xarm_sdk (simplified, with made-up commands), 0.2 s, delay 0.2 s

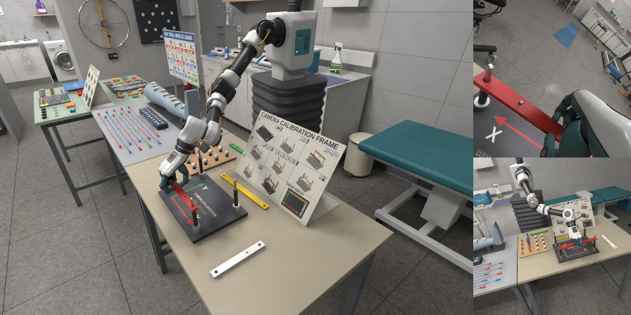R 374 -738 915, 1 1 -100, 19 -98 0, 10, tips 17 29 107, 18 63 108, 6 44 64, -10 41 58, -20 38 54. Base. Camera 1117 -835 1466, -78 35 -52, 43 90 -4
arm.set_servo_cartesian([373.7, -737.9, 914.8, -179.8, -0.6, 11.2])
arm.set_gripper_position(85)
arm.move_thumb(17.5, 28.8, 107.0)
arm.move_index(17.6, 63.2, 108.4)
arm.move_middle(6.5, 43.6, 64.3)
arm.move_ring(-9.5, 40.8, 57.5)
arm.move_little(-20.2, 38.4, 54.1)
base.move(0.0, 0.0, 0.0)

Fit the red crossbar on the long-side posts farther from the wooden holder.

arm.set_servo_cartesian([374.0, -738.2, 914.5, -179.8, -0.6, 11.2])
arm.set_gripper_position(75)
arm.move_thumb(17.5, 27.8, 107.5)
arm.move_index(17.6, 63.7, 108.4)
arm.move_middle(6.5, 43.6, 64.6)
arm.move_ring(-9.7, 40.9, 57.0)
arm.move_little(-19.5, 38.4, 54.7)
base.move(0.1, 0.1, 0.0)
